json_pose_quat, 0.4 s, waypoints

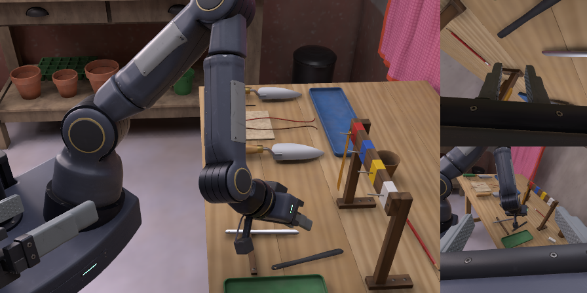R 393 -78 427, -14 97 -21, 91 21 35, 110. L 432 378 89, 29 64 -71, -91 -4 -41, 30. Camera 760 -226 773, -53 60 -60, 75 66 0
{"right": {"position": [0.393, -0.078, 0.427], "rotation": [0.392, -0.395, -0.671, -0.490], "gripper": 0.110}, "left": {"position": [0.432, 0.378, 0.089], "rotation": [0.368, -0.714, 0.588, 0.097], "gripper": 0.030}}

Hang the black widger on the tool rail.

{"right": {"rotation": [0.391, -0.395, -0.671, -0.490]}, "left": {"position": [0.444, 0.349, 0.063], "rotation": [0.355, -0.511, 0.761, 0.185]}}
